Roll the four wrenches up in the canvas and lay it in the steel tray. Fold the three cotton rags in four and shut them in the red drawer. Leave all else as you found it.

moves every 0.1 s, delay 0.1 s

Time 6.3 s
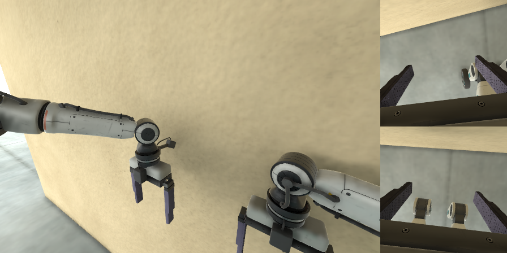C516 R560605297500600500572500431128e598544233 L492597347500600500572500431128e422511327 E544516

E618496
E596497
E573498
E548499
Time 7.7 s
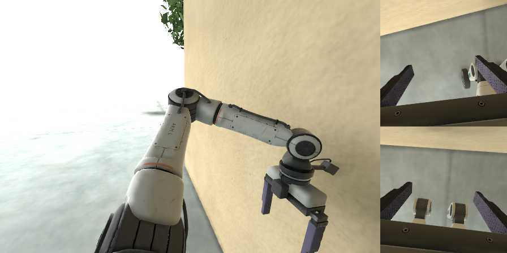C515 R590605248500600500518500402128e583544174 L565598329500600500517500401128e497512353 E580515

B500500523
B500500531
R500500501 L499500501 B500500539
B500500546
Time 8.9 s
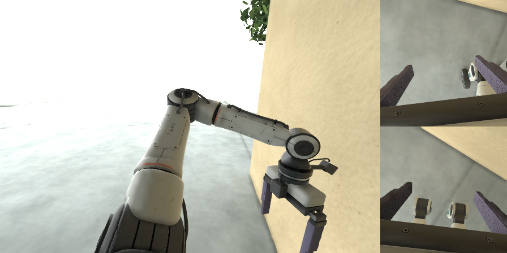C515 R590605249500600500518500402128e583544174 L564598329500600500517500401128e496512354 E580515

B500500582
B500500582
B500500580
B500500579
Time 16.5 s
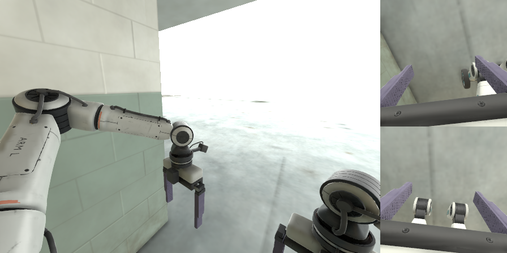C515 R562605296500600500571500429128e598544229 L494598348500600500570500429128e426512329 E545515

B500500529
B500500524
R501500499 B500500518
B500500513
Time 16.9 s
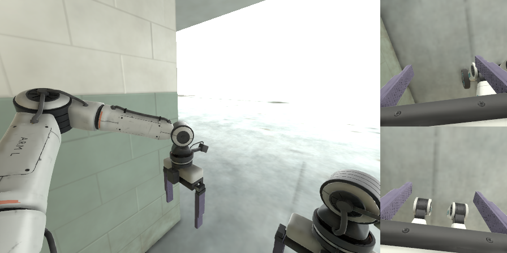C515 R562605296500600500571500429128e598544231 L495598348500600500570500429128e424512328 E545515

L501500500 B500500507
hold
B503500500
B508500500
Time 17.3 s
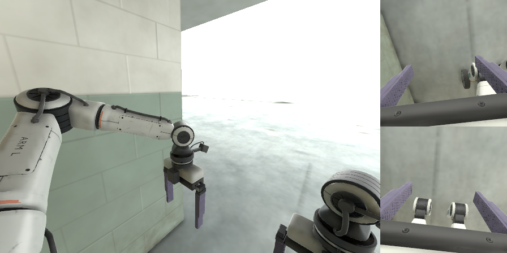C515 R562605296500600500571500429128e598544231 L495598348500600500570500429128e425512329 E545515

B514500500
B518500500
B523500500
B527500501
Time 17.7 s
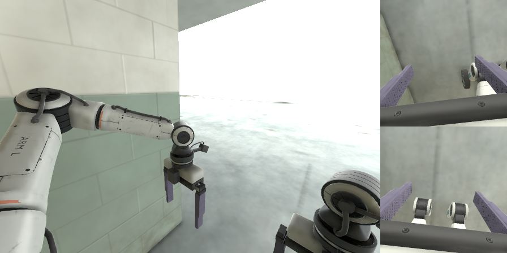C515 R562605296500600500571500429128e598544231 L495598348500600500570500429128e425512329 E545515

B531500501
B536500500
B540500500
B544500500
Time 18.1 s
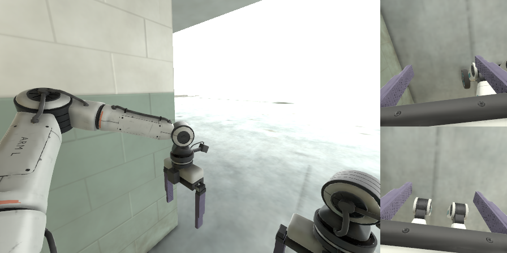C515 R562605296500600500571500429128e598544231 L495598348500600500570500429128e425512328 E545515

B547500500
B551500500
B555500500
B558500500
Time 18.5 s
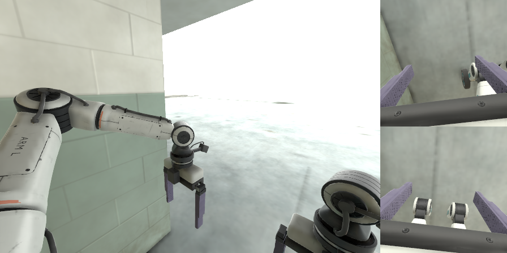C515 R562605296500600500571500429128e598544231 L495598348500600500570500429128e425512328 E545515

B560500501
B563500501
B566500500
B568500500
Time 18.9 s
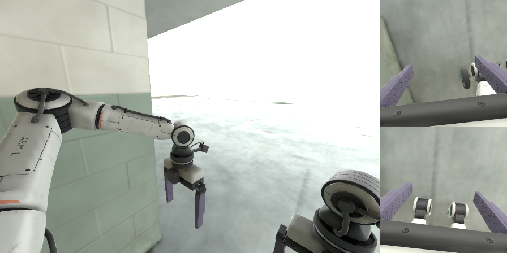C515 R562605296500600500571500429128e598544231 L495598348500600500570500429128e425512328 E545515

B570500500
B571500500
B572500500
B573500501
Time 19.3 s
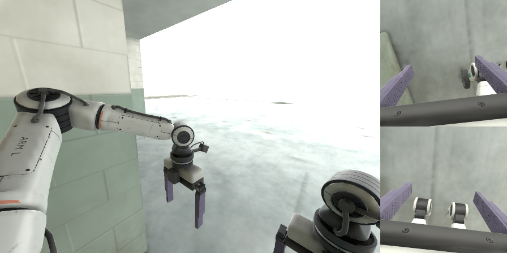C515 R562605296500600500571500429128e595544228 L495598348500600500570500429128e422512326 E545515

B574500501
B574500500
B574500500
B574500500
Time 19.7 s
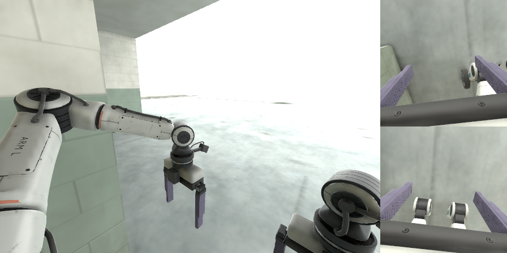C515 R562605296500600500571500429128e595544228 L495598348500600500570500429128e422512325 E545515

B574500501
B573500501
B571500500
B569500500
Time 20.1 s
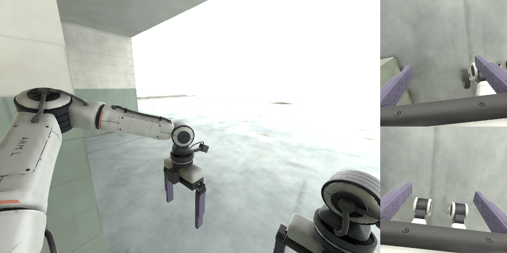C515 R562605296500600500571500429128e598544230 L495598348500600500570500429128e425512328 E545515

B568500500
B566500500
B563500500
B561500501
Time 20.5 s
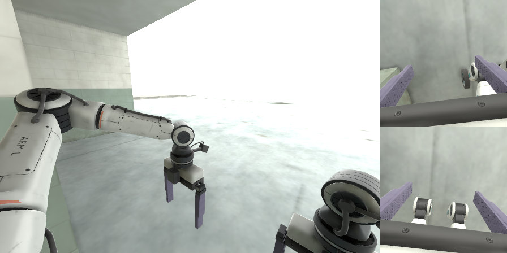C515 R562605296500600500571500429128e598544230 L495598348500600500570500429128e425512328 E545515

B558500501
B555500500
B551500500
B548500500
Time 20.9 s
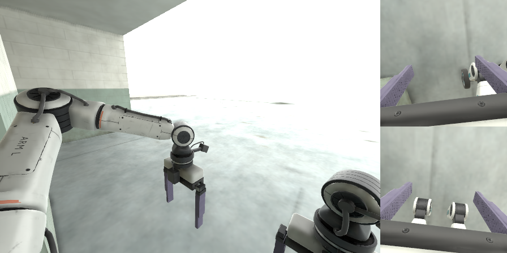C515 R562605296500600500571500429128e596544228 L495598348500600500570500429128e423512326 E545515

B544500500
B540500500
B536500500
B531500500
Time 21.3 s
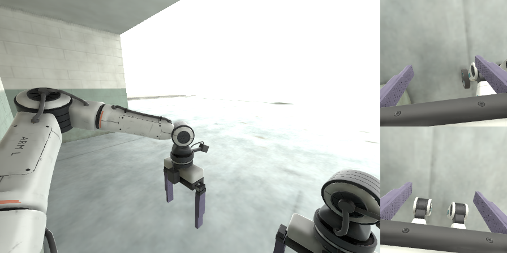C515 R562605296500600500571500429128e598544230 L495598348500600500570500429128e425512328 E545515

B527500500
B523500501
B518500501
B513500500
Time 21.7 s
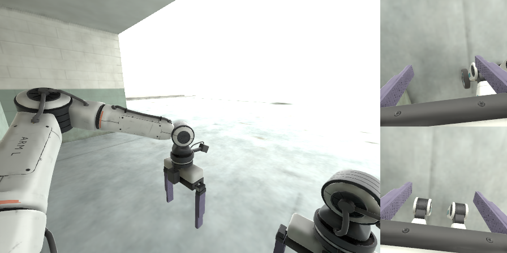C515 R562606296500600500571500429128e598544230 L495598348500600500570500429128e425511328 E545515

B508500499
B504500500
hold
hold
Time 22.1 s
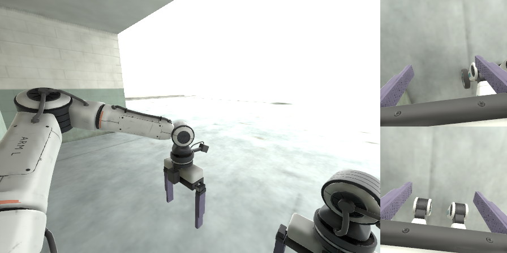C515 R562605296500600500571500429128e598544230 L495598348500600500570500429128e425512328 E545515

hold
hold
E504500
E519500
E536500
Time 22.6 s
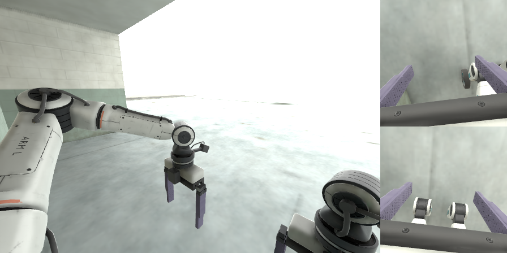C515 R563605294500600500569500428128e598544228 L498598348500600500569500427128e427512330 E546515

E542500
E531500
hold
hold
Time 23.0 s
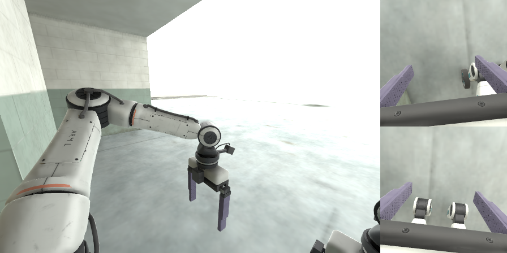C515 R572605285500600500558500419128e597544214 L515598347500600500558500418128e443512339 E555515

hold
hold
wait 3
B502500502
B506500505
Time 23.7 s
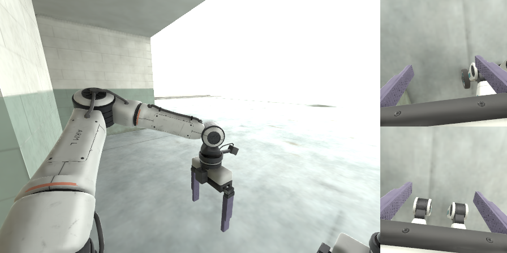C515 R573605284500600500557500418128e597544214 L516598347500600500557500418128e443512340 E555515

B511500509
B516500512
B520500515
B524501519
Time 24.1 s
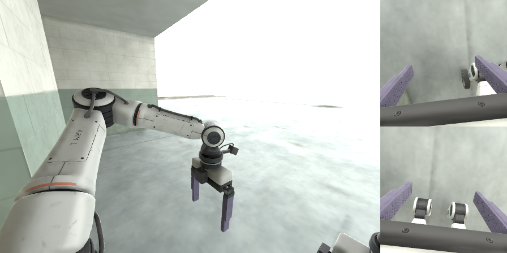C515 R573605284500600500557500418128e597544214 L516598347500600500557500418128e443512340 E555515

B528501522
B532501525
B535501528
L499500500 B539501532
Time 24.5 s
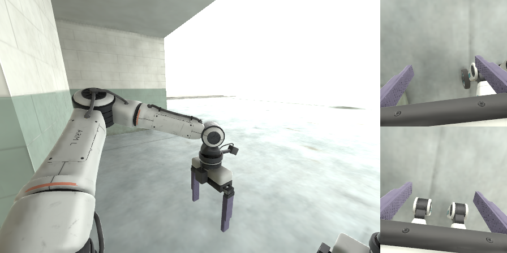C515 R573605284500600500557500418128e596544211 L516598347500600500557500418128e443512339 E555515

R499500501 B543501535
B547501537
B550502539
B553502542
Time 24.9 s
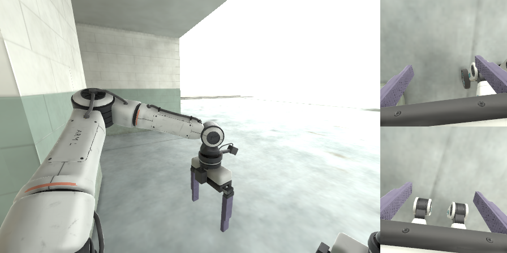C515 R573605284500600500557500418128e595544211 L515598347500600500557500418128e442512339 E555515

B556502545
B558503547
B561503548
B564503550
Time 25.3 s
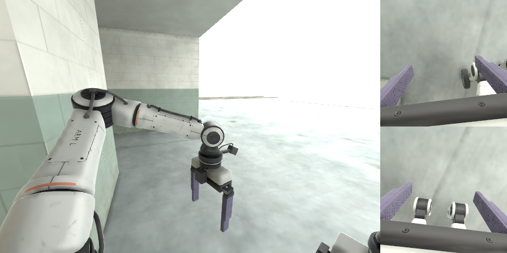C515 R573605284500600500557500418128e597544214 L516598347500600500557500418128e443512340 E555515

B566503553
B568503554
B569504555
B571504556
